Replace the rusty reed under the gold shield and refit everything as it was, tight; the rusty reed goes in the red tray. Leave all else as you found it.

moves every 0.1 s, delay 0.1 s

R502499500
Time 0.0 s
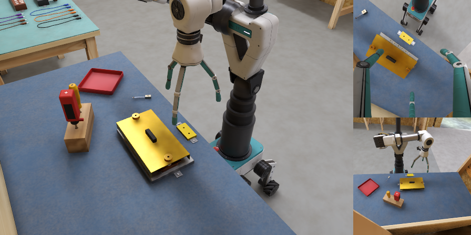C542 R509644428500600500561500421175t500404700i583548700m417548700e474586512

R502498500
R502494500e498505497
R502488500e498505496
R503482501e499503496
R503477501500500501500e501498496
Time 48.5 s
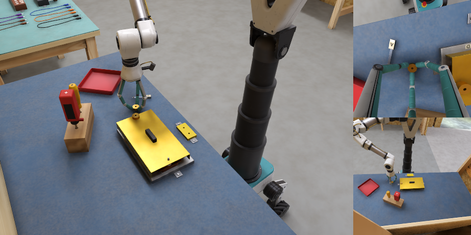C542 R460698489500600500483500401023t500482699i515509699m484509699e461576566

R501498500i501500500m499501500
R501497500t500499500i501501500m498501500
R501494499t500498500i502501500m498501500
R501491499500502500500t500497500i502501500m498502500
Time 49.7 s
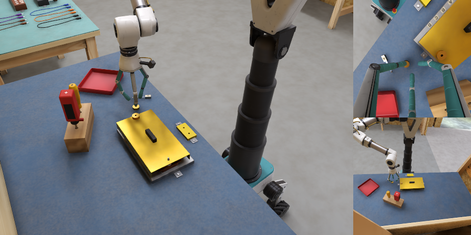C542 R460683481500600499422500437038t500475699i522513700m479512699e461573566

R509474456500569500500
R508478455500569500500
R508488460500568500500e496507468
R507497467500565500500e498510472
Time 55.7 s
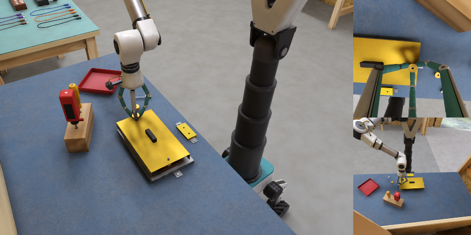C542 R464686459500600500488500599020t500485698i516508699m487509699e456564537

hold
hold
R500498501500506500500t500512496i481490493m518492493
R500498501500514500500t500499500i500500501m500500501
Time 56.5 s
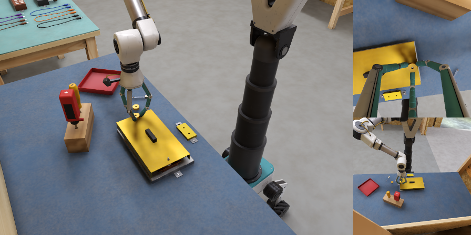C542 R463685460500600500525500597026t500481699i518509700m485511700e456564537

R502499500500579500500t500498500i502501500m498501500
R502498500500579500500m498500500
R501499500500580500500m498501500e501512507
R501499500500579500500i500501500
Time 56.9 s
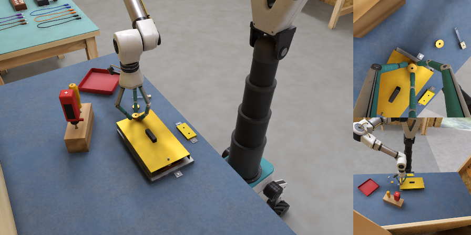C542 R464685460500600500594500534031t500479698i520510699m482512699e456569540

R501499499500579500500t500498501m498500500
R502499500500579500500e501511507
R502499500500580500500
R502499500500580500500t500499500
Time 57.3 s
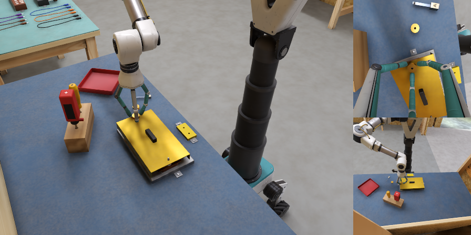C542 R463685460500600500591500459033t500478699i520511699m481512699e457572542

R501499500500580500500
R501499500500579500500e502510507
R501499500500579500500
R502499500500579500500
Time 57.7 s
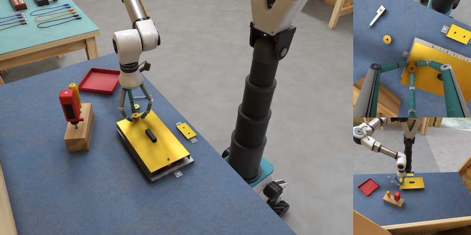C542 R463685460501600500516500401033t500477699i520511699m480512699e457577544

R502498500500580500500
R502499500500580500500e503513507
R501498500500580500500
R501499500500579500500
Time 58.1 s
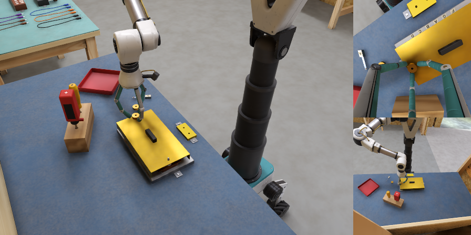C542 R464685460500600500443500418033t500477699i520511699m480512699e458580546

R501499500500579500500e503511507
R501499500500579500500
R502499500500580500500
R502499500500576500500e504513505
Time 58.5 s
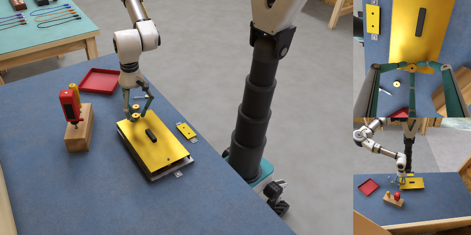C542 R463685460500600500400500503033t500477699i520511699m480512699e459585547

R502499500500555500500
R501499500500531501500
hold
hold
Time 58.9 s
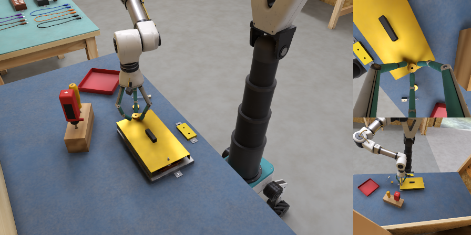C542 R463685460500600500412500548033t500477699i520511699m480512699e460587548

R502498499500501500500
hold
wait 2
R501499500500497500500t500504500i496498500m503498500
R501499500500494500500
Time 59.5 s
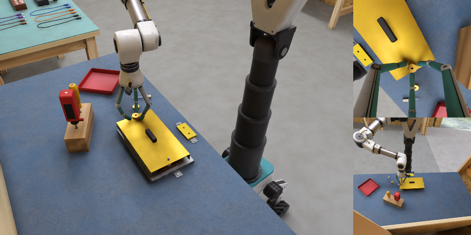C542 R463685460500600500413500549033t500477699i520511699m480512699e460587548

R501499500500492500500t500504500i496498500m503498500
R502499500500491500500t500504500i496498500m503498500
R502499500500490500500t500504500i499500500m503498500
R502499500500487500500t500501500i498499500m501500500
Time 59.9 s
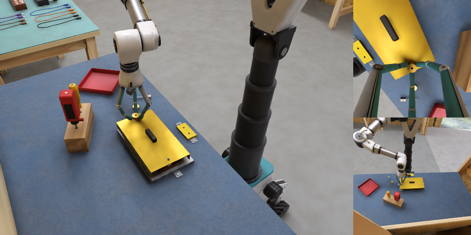C542 R463685460500600500409500542025t500482700i516510700m484509699e460587548

R501499500500469500500t500504498i493495497m506497498e498493500
R501499500500449500500t500508497i487491495m511494496
R501499500500433500500t500509497m512494496
R502498500500425500500i489492496e496485496
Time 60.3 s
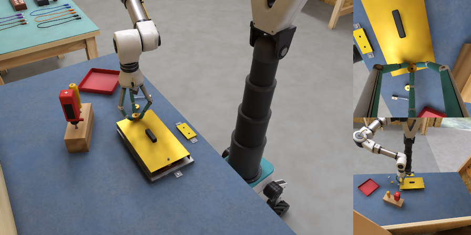C542 R463685460500600499401500516023t500483699i515509699m484508699e460586547

R501498501500423500500m512495496
R501498500500422500500
R501499500500422500500e497487497
R501498500500421500500
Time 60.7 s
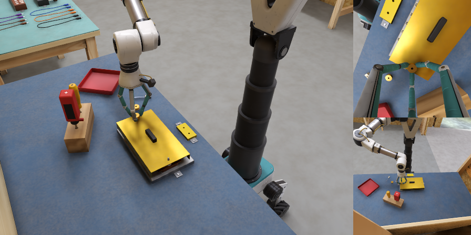C542 R464685460501600500422500438022t500483699i515509699m484508699e458581546

R501498500500421500500
R501498500500421500500i488492496m513495496e498488496
R501498500500422500500t500509497
R501498499500422500500i488492495e498487494
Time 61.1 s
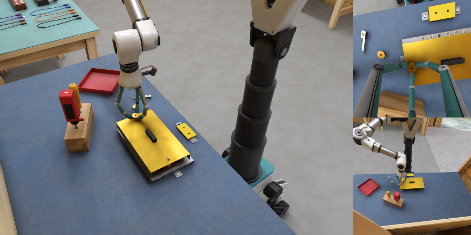C542 R464685460501600500497500400022t500483699i515509699m484509699e458578544

R502499499500422500500m513494496
R502498499500421500500e498487494
R502498500500421500500
R502498500500421500500e498486495
